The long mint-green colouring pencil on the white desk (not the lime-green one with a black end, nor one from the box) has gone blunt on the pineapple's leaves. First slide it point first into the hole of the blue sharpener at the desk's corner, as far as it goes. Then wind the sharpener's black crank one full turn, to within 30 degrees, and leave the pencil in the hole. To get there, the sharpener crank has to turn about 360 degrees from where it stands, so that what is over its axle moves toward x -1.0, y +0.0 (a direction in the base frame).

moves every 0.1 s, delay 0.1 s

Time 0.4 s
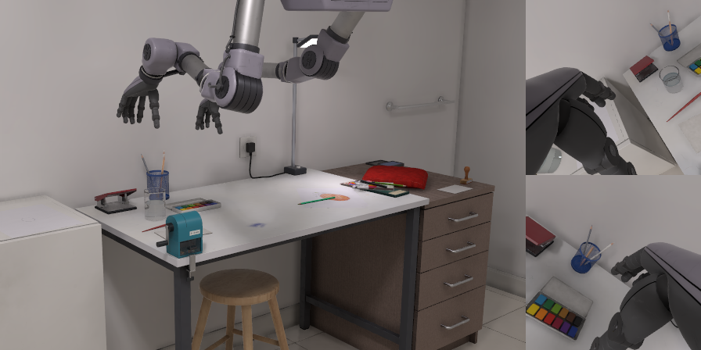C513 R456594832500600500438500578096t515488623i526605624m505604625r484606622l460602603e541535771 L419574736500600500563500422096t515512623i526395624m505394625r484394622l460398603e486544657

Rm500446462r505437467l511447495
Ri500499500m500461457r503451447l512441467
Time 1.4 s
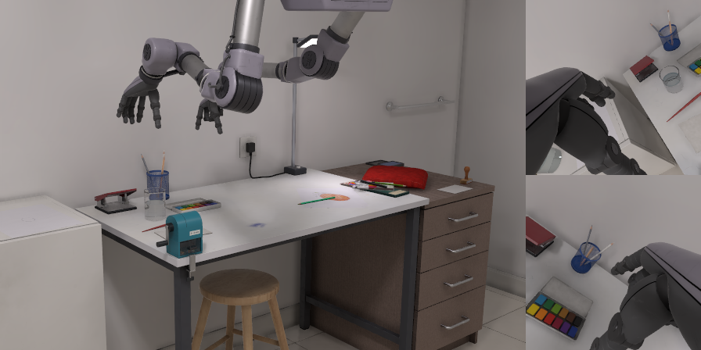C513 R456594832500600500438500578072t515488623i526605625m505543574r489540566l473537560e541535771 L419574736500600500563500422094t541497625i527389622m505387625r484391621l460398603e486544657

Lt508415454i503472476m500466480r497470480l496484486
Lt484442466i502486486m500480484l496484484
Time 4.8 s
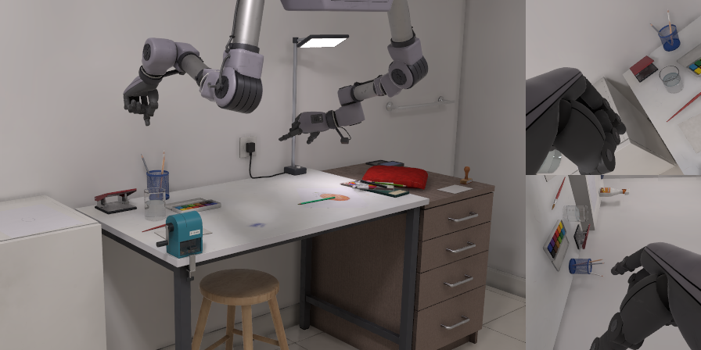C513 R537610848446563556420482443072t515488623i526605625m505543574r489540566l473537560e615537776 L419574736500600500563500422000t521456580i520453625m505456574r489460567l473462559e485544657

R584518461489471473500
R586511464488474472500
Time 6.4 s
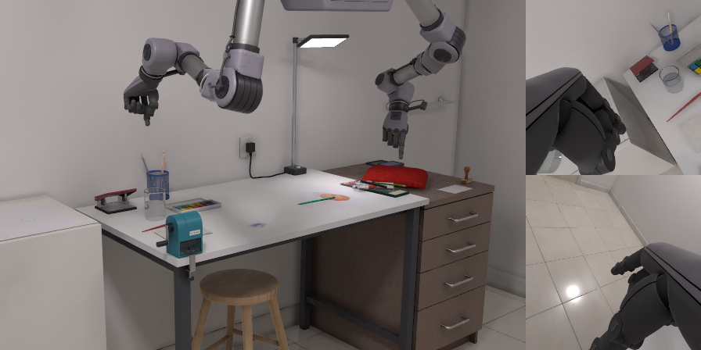C513 R614611820500600500472500404072t515488623i526605625m505543574r489540566l473537560e637521780 L419574736500600500563500422000t521456580i520453625m505456574r489460567l473462559e486544657

B504494521
B507490535
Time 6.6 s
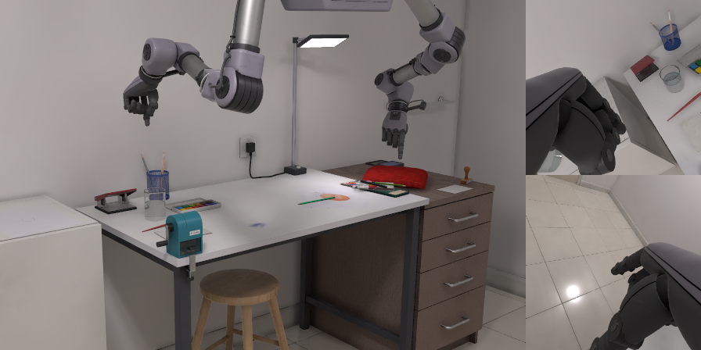C513 R612611822500600500473500404072t515488623i526605625m505543574r489540566l473537560e635521784 L418575734500600500564500423000t521456580i520453625m505456574r489460567l473462559e487544657

B510486548
B513483559
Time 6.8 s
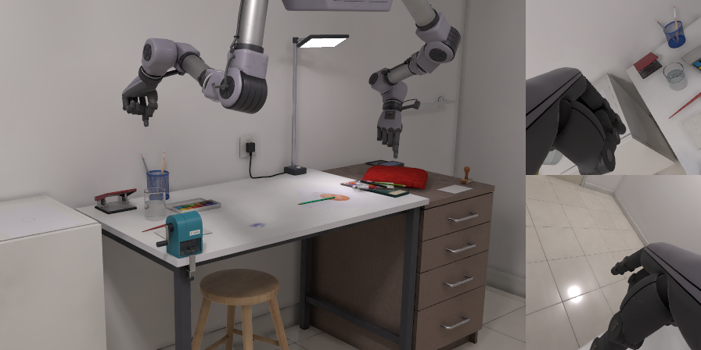C513 R606611828500600500479500402072t515488623i526605625m505543574r489540566l473537560e631521792 L418575730500600500568500427000t521456580i520453625m505456574r489460567l473462559e491544656

B515481568
B517480575
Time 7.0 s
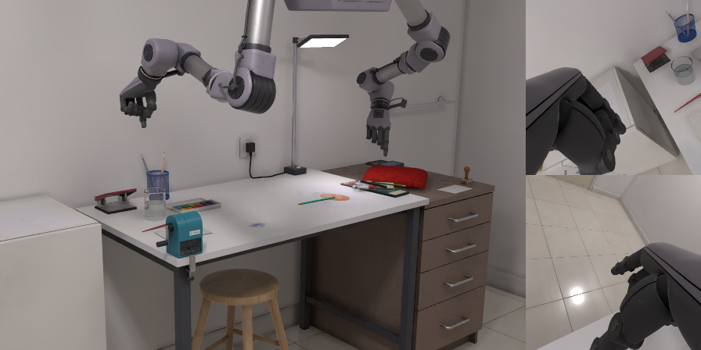C513 R596611838500600500488500401072t515488623i526605625m505543574r489540566l473537560e623521805 L418575723500600500574500433000t521456580i520453625m505456574r489460567l473462559e498544656

B517479577
B517479579
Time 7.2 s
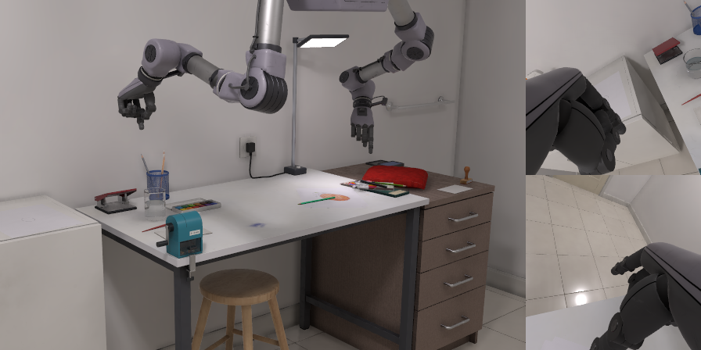C513 R583611848500600500499500400072t515488623i526605625m505543574r489540566l473537560e613521819 L418574714500600500581500442000t521456580i520453625m505456574r489460567l473462559e505544657

B516480575
R500500499 B516480572
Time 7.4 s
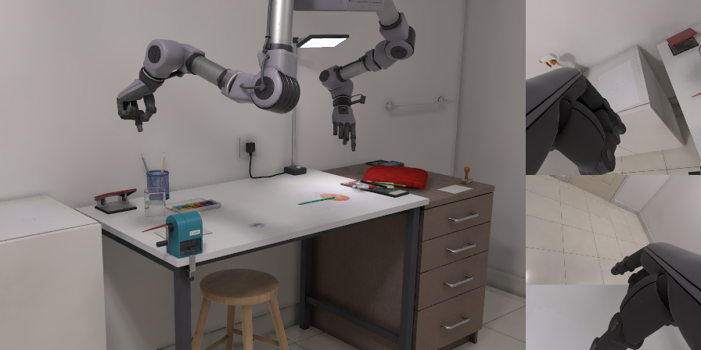C513 R568611857500600500510500401072t515488623i526605625m505543574r489540566l473537560e601521832 L419575705500600500587500452000t521456580i520453625m505456574r489460567l473462559e512544658

B514482563
B512485555
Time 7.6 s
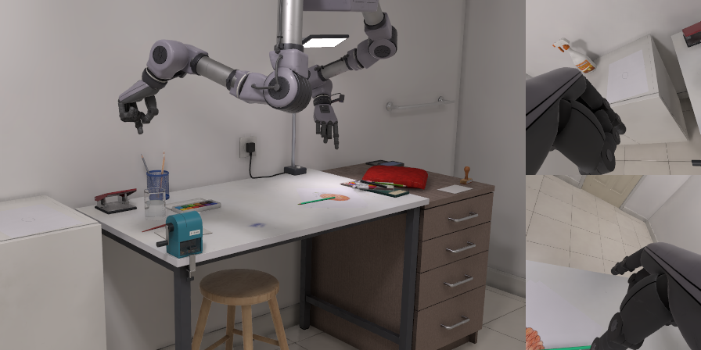C513 R553611864500600500520500402072t515488623i526605625m505543574r489540566l473537560e590521841 L421574697500600500592500461000t521456580i520453625m505456574r489460567l473462559e518544660

B509488544
B506491531
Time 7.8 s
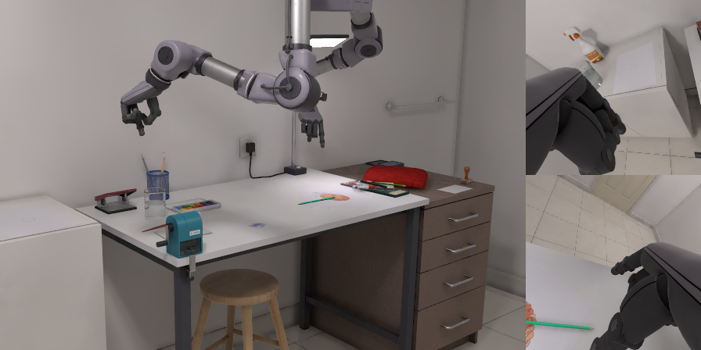C513 R542611868500600500528500404072t515488623i526605625m505543574r489540566l473537560e581521847 L423574691500600500595500468000t521456580i520453625m505456574r489460567l473462559e523544661

B503495517
hold
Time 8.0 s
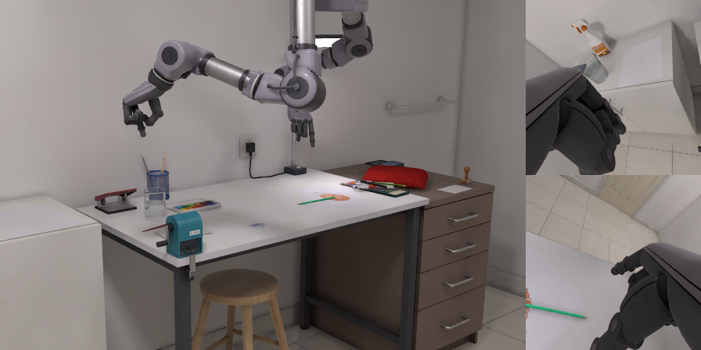C513 R536611870500600500532500405072t515488623i526605625m505543574r489540566l473537560e578521850 L424574688500600500596500472000t521456580i520453625m505456574r489460567l473462559e525544662

hold
hold
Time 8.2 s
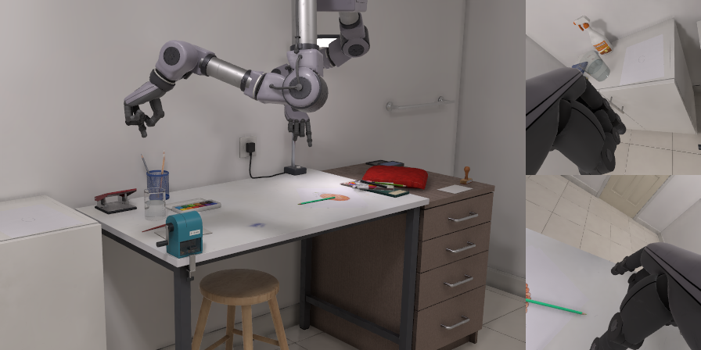C513 R535611869500600500532500405072t515488623i526605625m505543574r489540566l473537560e578521850 L425574688500600500596500472000t521456580i520453625m505456574r489460567l473462559e525544662

hold
hold
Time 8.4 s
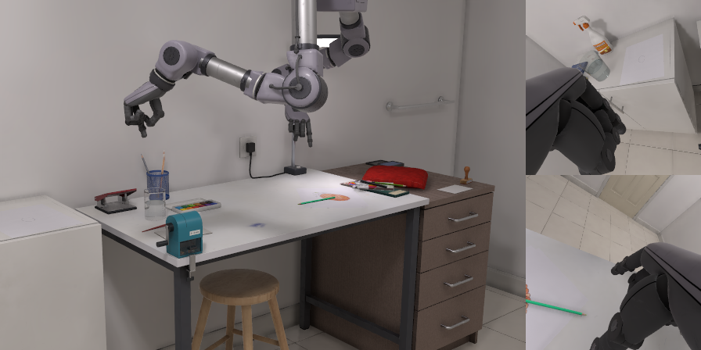C513 R536611869500600500532500405072t515488623i526605625m505543574r489540566l473537560e578521850 L425574688500600500596500472000t521456580i520453625m505456574r489460567l473462559e524544662

hold
R500504500e500504500 L500504500e500504500
R500511500e500511500 L500511500e500511500
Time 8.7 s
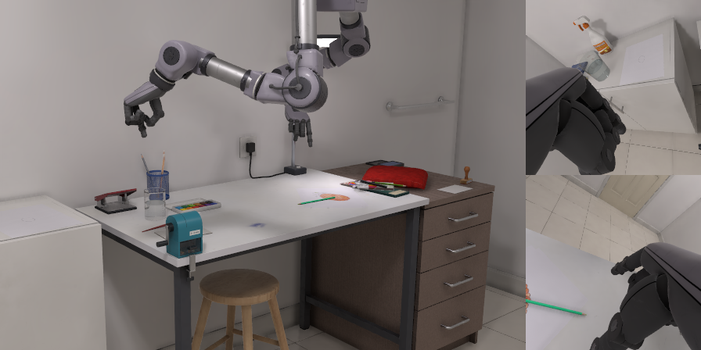C513 R536612870500600500532500405072t515488623i526605625m505543574r489540566l473537560e578522850 L425575688500600500596500472000t521456580i520453625m505456574r489460567l473462559e524545662

R500519500e500519500 L500519500e500518500
R500524500e498524498 L500524500e501522501
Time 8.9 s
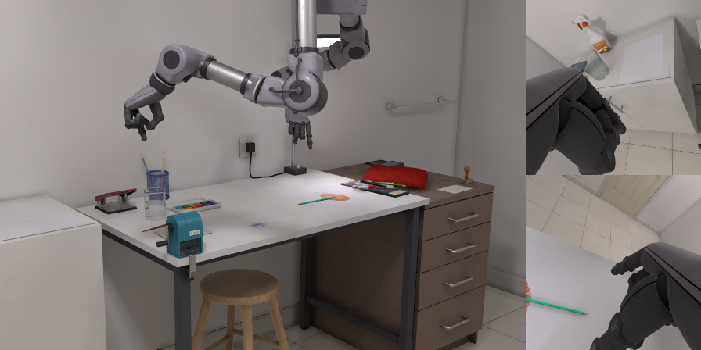C513 R536615870500600500532500405072t515488623i526605625m505543574r489540566l473537560e578525850 L425579688500600500596500472000t521456580i520453625m505456574r489460567l473462559e525548662

R500527500e497526497 L500527500e502522501
R500524500e498524498 L500524500e501521500
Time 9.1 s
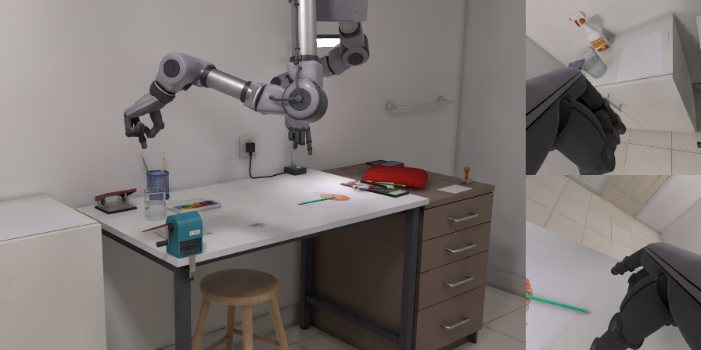C513 R536621870500600500532500405072t515488623i526605625m505543574r489540566l473537560e577531849 L425585688500600500596500472000t521456580i520453625m505456574r489460567l473462559e525553663

R500522500e499522499 L500522500e501521500
R500520500e501520501 L500519500e500521500
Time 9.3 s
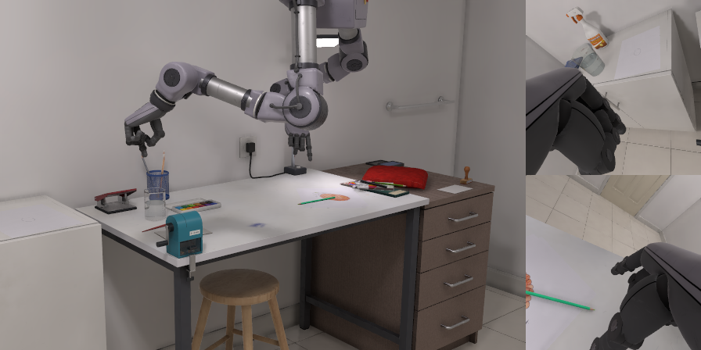C513 R536626870500600500532500405072t515488623i526605625m505543574r489540566l473537560e577536849 L425589688500600500596500472000t521456580i520453625m505456574r489460567l473462559e525557663

R500520500e501521500 L500520500e500521500
R500521500e500521500 L500521500e500522500
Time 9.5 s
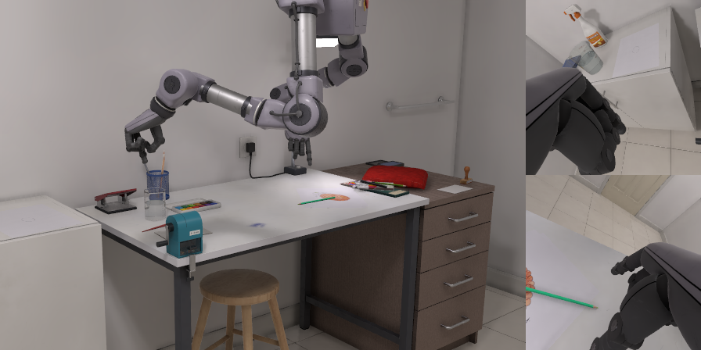C513 R536630870500600500532500405072t515488623i526605625m505543574r489540566l473537560e577540849 L425594688500600500596500472000t521456580i520453625m505456574r489460567l473462559e525562663

R500519500e501520501 L500520500e500521500
R500515500e504516504 L500514500e498521498
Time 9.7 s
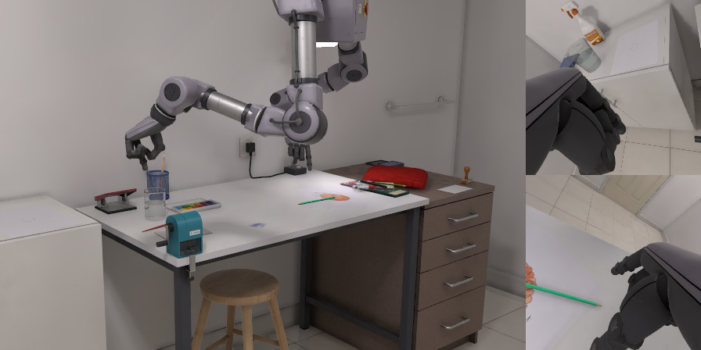C513 R536634870500600500532500405072t515488623i526605625m505543574r489540566l473537560e577544849 L425598688500600500596500472000t521456580i520453625m505456574r489460567l473462559e525566663

L500507500
hold
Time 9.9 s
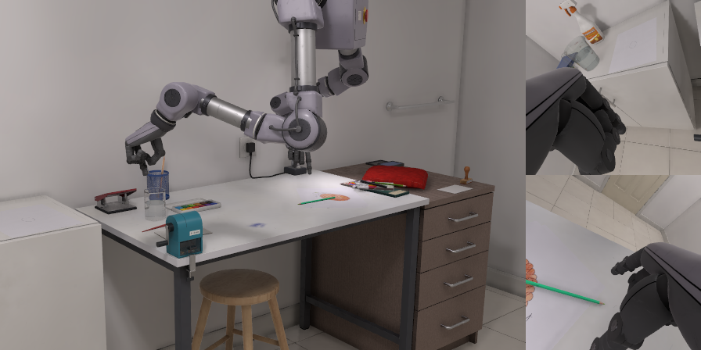C513 R536636869500600500532500405072t515488623i526605625m505543574r489540566l473537560e578546850 L425600688500600500596500472000t521456580i520453625m505456574r489460567l473462559e524570662

hold
hold
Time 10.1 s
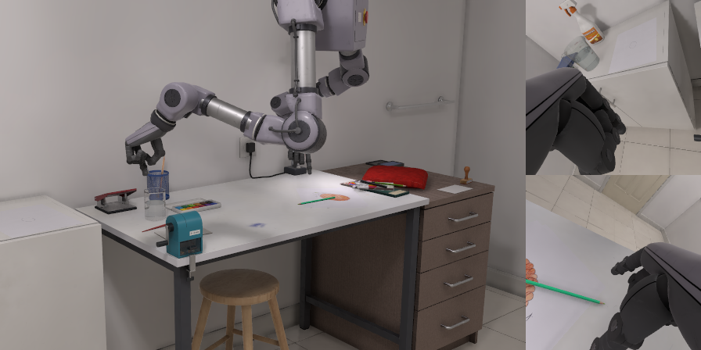C513 R536636870500600500532500405072t515488623i526605625m505543574r489540566l473537560e578546850 L425599688500600500596500472000t521456580i520453625m505456574r489460567l473462559e524569662

hold
R502503500t500502501i500498501
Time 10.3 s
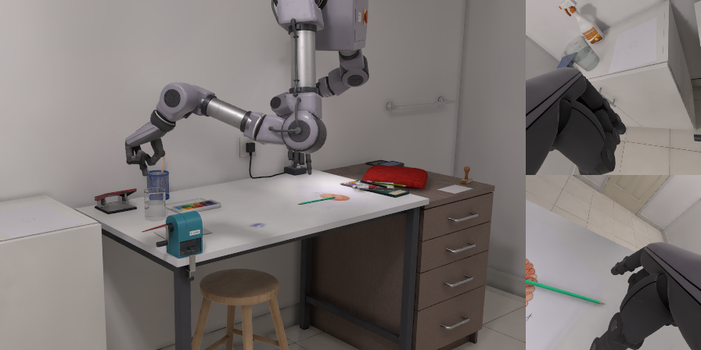C513 R536636870500600500532500405072t515488623i526605625m505543574r489540566l473537560e578546850 L425600688500600500596500472000t521456580i520453625m505456574r489460567l473462559e525569662

R505506500t500505501i499495501
R511510500t500508501i499492501
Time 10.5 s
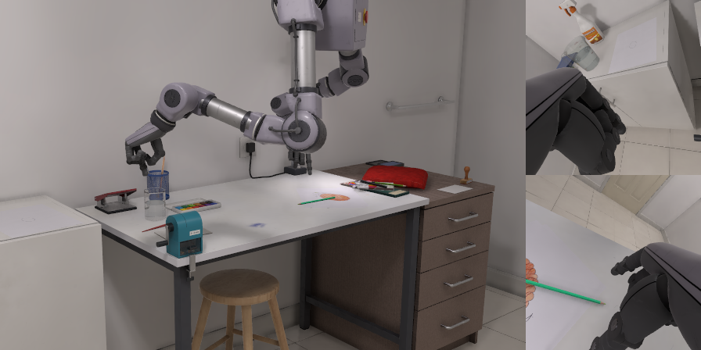C513 R537637870500600500532500405068t515490623i526602625m505543574r489540566l473537560e578546849 L425600688500600500596500472000t521456580i520453625m505456574r489460567l473462559e525569662

R516514500t500510501i499491500
R520519500t500511501i499491500
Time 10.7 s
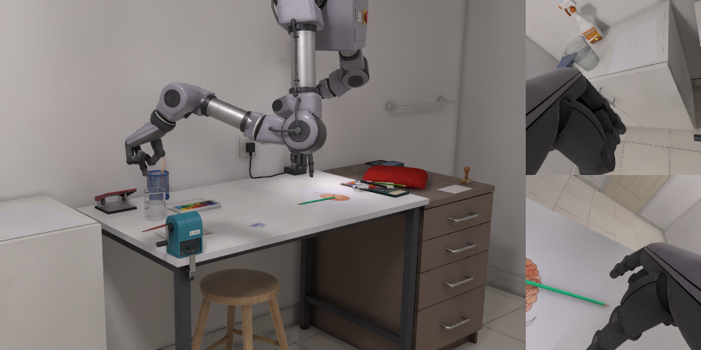C513 R540640870500600500532500405060t515495624i525596626m505543574r489540566l473537560e578547848 L425600688500600500596500472000t521456580i520453625m505456574r489460567l473462559e525569662

R522521499i499490495
R523522500i499490491
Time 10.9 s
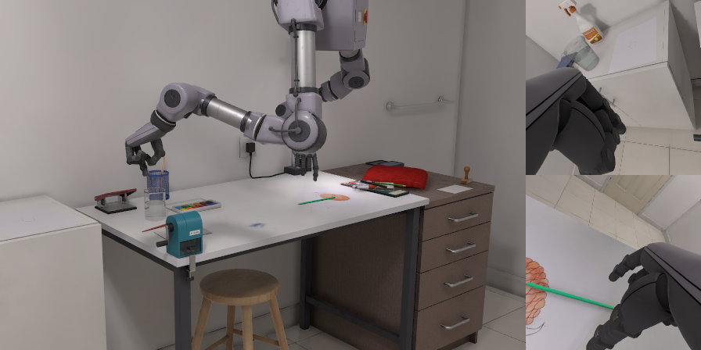C513 R544644870500600500532500405048t515503626i524589625m505543574r489540566l473537560e578549847 L425600688500600500596500472000t521456580i520453625m505456574r489460567l473462559e525569662

R523522500t500502496i500491487
R522521500t500505492i500491489
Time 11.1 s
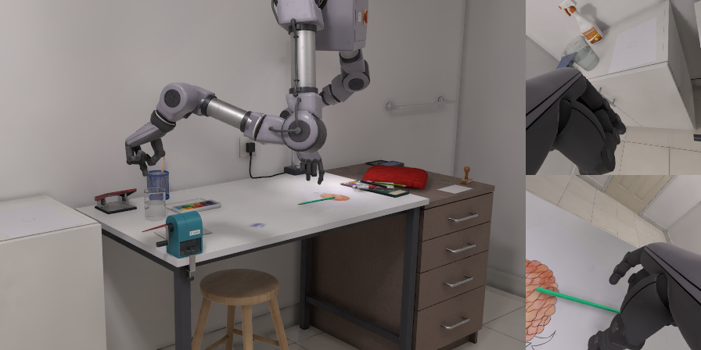C513 R549649870500600500532500405043t515504624i524581616m505543574r489540566l473537560e578550845 L425600688500600500596500472000t521456580i520453625m505456574r489460567l473462559e525569662

R522521500t500508488i499491494
R519520500t500509487i499490498
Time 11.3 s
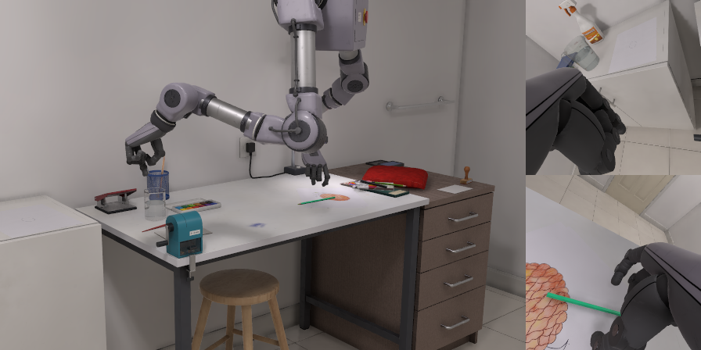C513 R554653870500600499532500405035t515510617i523575610m505543574r489540566l473537560e577552843 L425600688500600500596500472000t521456580i520453625m505456574r489460567l473462559e525569662

R515519501501499500500t500510491i499490499
R511518500t500510495i499494499
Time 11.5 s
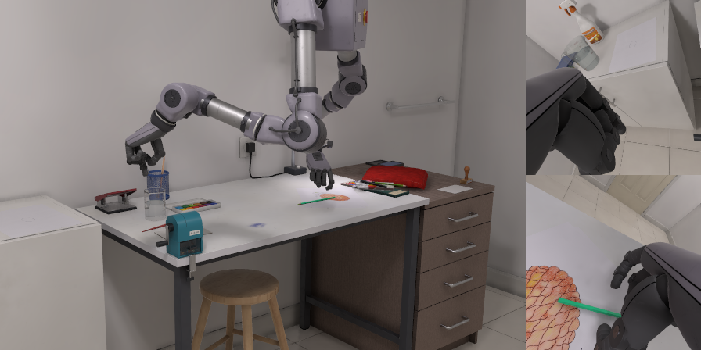C513 R557658870499600500532500405025t515516610i523569610m505543574r489540566l473537560e574554842 L425600688500600500596500472000t521456580i520453625m505456574r489460567l473462559e525569662

R507516500t500510499i500495500
R505514500t500505500
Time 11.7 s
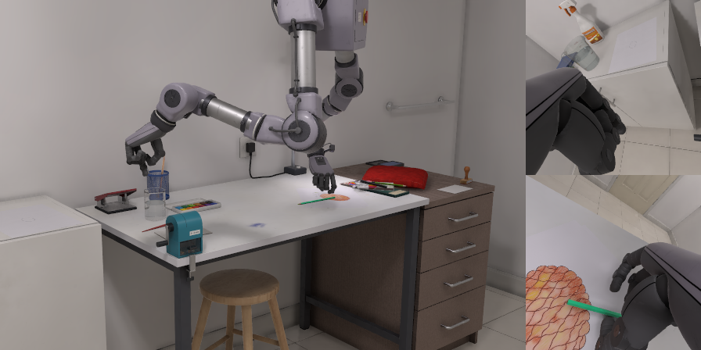C513 R559661870499600500533500405017t515522609i523566610m505543574r489540566l473537560e571556841 L425600688500600500596500472000t521456580i520453625m505456574r489460567l473462559e525569662

R504512501500500499500t500502500
R502508500t500501500
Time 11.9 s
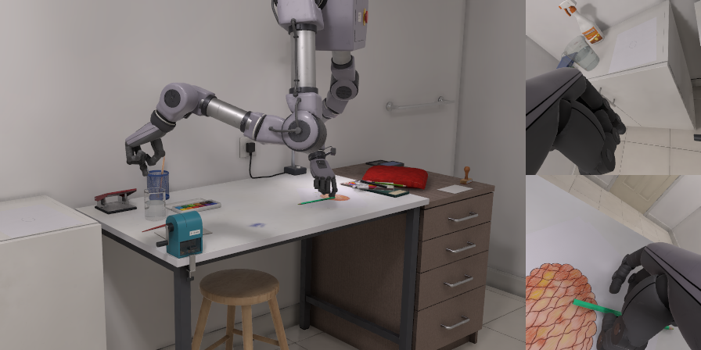C513 R560664870500600500533500405014t516524609i522564610m505543574r489540566l473537560e567557840 L425600688500600500596500472000t521456580i520453625m505456574r489460567l473462559e525569662

R501505500t500503500
Rt500501500
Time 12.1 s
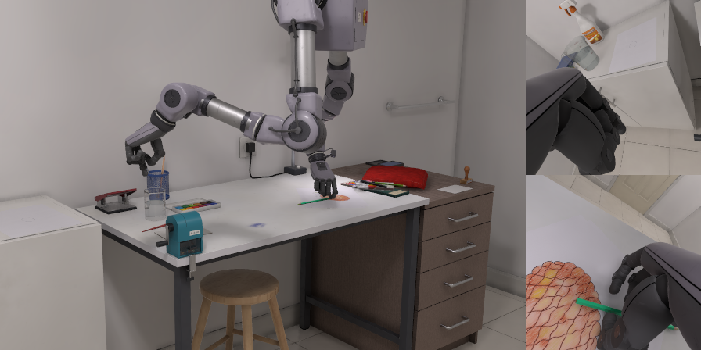C513 R560665870500600500533500405013t516526609i522564610m505543574r489540566l473537560e564558840 L425600688500600500596500472000t521456580i520453625m505456574r489460567l473462559e525569662

Rt500502499i500497499m500500499r500500499l500500499
R499500500t500502500i500501500m500500501r500500501l500501500
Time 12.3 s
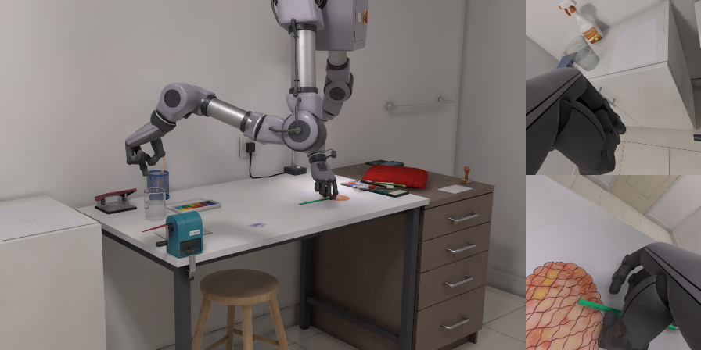C513 R560665870500600500533500405012t516527609i522563610m505543574r489540566l473537559e564558840 L425600688500600500596500472000t521456580i520453625m505456574r489460567l473462559e525569662

Rt500502500i500501500m500500501r500500501l500500501
Rl500500501
R500502500
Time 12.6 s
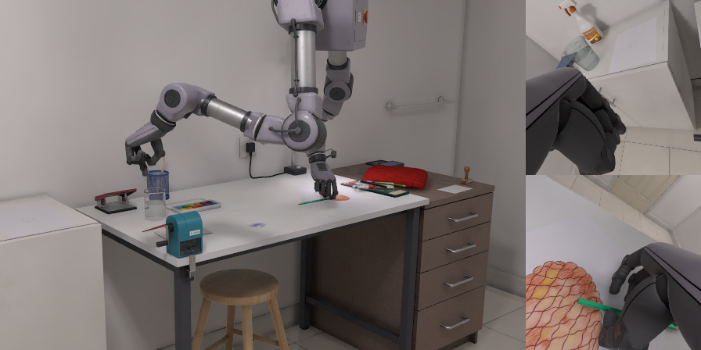C513 R560665870500600500533500405011t516528609i522564610m505543575r489540566l473538560e564558840 L425600688500600500596500472000t521456580i520453625m505456574r489460567l473462559e525569662

R500504501
R499505501
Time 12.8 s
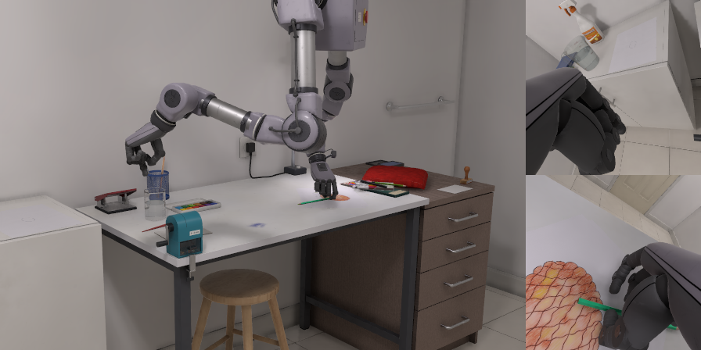C513 R560666870500600500533500405010t516529609i522564610m505543575r489540567l473538560e562558840 L425600688500600500596500472000t521456580i520453625m505456574r489460567l473462559e525569662

R500505500
R500505500
